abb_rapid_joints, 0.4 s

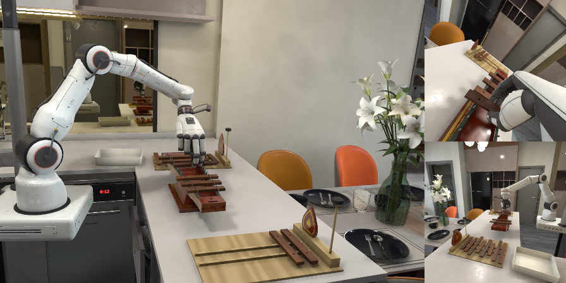R joints -37 27 88 -68 103 93, 579 219 165, 2 -5 -100, 20 -98 5, 19, tips 22 47 176, 34 87 178, 9 88 178, -14 60 80, -31 59 72. Torso joints 585. Base. Camera 476 -1143 589, 12 96 -24, 99 -11 5
MoveAbsJ [-37.3,27.1,87.8,-67.8,103.0,93.5], vmax, fine, tool0;
g_MoveTo 19.3;
Set_thumb [21.5,46.6,176.3];
Set_index [33.7,86.8,178.0];
Set_middle [9.5,87.5,177.6];
Set_ring [-14.1,60.5,79.7];
Set_little [-31.2,59.4,72.4];
Set_torso [585.4];
Set_base [0.0,0.0,0.0];

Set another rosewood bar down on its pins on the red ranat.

MoveAbsJ [-37.8,28.5,86.7,-66.9,104.3,93.7], vmax, fine, tool0;
g_MoveTo 4.2;
Set_thumb [23.5,69.8,168.3];
Set_index [31.8,75.0,174.1];
Set_middle [8.7,76.6,172.8];
Set_ring [-14.5,60.4,79.9];
Set_little [-30.6,59.3,72.4];
